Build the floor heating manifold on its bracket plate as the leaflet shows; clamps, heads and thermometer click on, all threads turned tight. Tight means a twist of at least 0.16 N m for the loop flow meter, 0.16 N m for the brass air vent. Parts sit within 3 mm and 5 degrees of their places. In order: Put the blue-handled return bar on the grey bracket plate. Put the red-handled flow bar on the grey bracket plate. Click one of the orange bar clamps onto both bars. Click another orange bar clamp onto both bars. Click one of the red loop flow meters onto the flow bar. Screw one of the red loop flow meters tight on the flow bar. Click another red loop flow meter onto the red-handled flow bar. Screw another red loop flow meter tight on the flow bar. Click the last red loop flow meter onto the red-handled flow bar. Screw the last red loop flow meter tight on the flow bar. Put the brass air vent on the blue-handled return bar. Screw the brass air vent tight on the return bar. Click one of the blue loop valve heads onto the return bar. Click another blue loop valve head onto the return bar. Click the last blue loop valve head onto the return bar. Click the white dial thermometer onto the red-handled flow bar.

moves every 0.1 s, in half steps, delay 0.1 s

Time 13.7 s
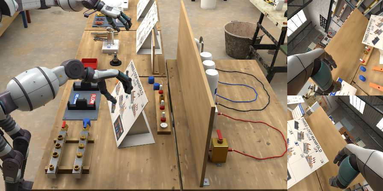C535 R474713559548587491573466559052t521522653i530594655m506594655e340687479 L465713736547588512419537545052t521478653i530406655m506406654e326694807

Re495484503 Le495486496
Re495488503 L500494500e495488496
R500498500 Le496492498
R500494500
Re498494501 L500498500e497494499
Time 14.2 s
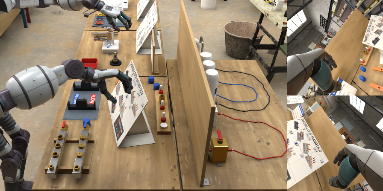C535 R474712559548587491573466559052t521522653i530594655m506594655e339684480 L465712736547588512419537545052t521478653i530406655m506406654e325691806

hold
hold
hold
hold
hold
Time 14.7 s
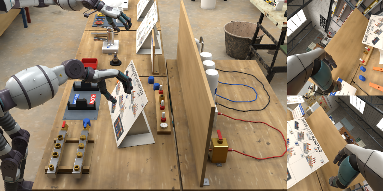C535 R474713559548587491573466559052t521522653i530594655m506594655e339683480 L465713736547588512419537545052t521478653i530406655m506406654e325690806

R487496487 L499482494t500499500i500501500m500501500
R472494475498498501500 L498464485498500501500
R464492466496496500500 L496452472496498500500
R460494462496496500500 L495452458494498501500
R451496452494494501500 L496452441492498503500
